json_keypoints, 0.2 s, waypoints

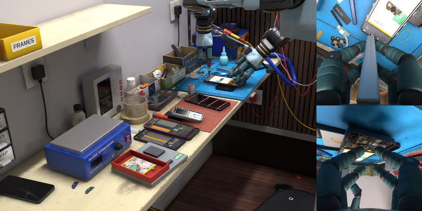R 378 -26 44, 54 46 -70, -65 76 0, 14, tips 19 -15 131, 19 15 131, -19 15 131, -19 -14 131. L 517 -2 79, 3 -3 -100, -70 71 -4, 7, tips 19 13 131, 19 -10 131, -19 -5 130, -19 5 130. Base. Camera -528 1255 645, 66 -62 -42, -70 -71 -5
{"right": {"points": [313.4, -81.9, 128.2, 388.8, -39.0, 43.6, 366.7, -13.4, 43.6], "thumb": [18.6, -14.6, 130.7], "index": [18.6, 15.4, 131.0], "middle": [-18.6, 14.5, 130.8], "ring": [-18.6, -14.4, 130.9]}, "left": {"points": [513.9, 1.6, 198.7, 507.5, 7.6, 78.2, 526.3, -11.4, 79.3], "thumb": [18.9, 13.2, 130.8], "index": [18.6, -9.9, 131.0], "middle": [-18.6, -4.7, 129.8], "ring": [-18.6, 5.4, 130.3]}, "base": [0.0, 0.0, 0.000]}

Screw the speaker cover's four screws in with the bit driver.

{"right": {"points": [314.0, -82.1, 122.2, 390.5, -40.9, 37.2, 366.1, -12.7, 37.2], "thumb": [18.9, -16.1, 132.1], "index": [18.6, 17.1, 132.4], "middle": [-18.6, 14.9, 131.0], "ring": [-18.6, -14.8, 131.1]}, "left": {"points": [506.4, 5.8, 201.6, 501.1, 7.3, 81.3, 520.0, 0.8, 82.1], "thumb": [19.1, -3.4, 124.0], "index": [17.6, 15.3, 116.9], "middle": [-18.6, 15.2, 118.1], "ring": [-18.6, -15.5, 118.3]}, "base": [-0.1, 0.0, 0.000]}
